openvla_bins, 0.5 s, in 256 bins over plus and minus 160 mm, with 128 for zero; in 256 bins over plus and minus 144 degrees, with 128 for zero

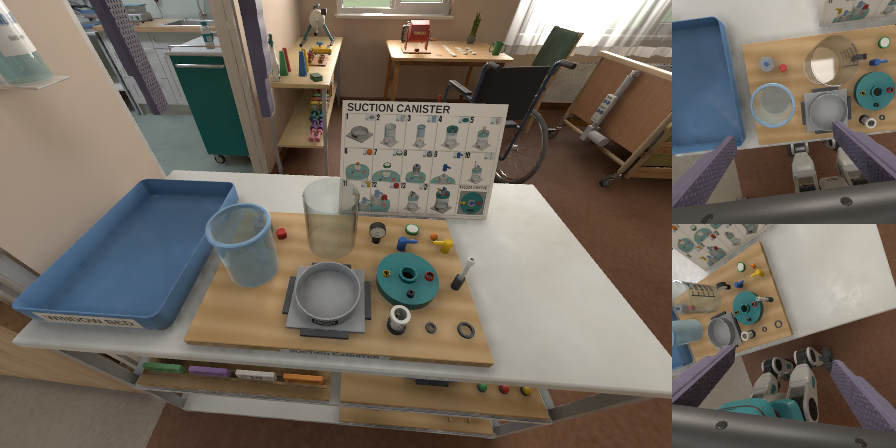R 401 0 173, -34 52 78, 76 64 -9, 128. L -156 -152 319, 0 71 71, 100 3 -3, 128. Base. Head 3 45. Camera 504, 0 -71 -71

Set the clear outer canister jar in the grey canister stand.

116 147 172 126 120 131 255 128 128 128 128 128 128 255 128 128 128 128 128
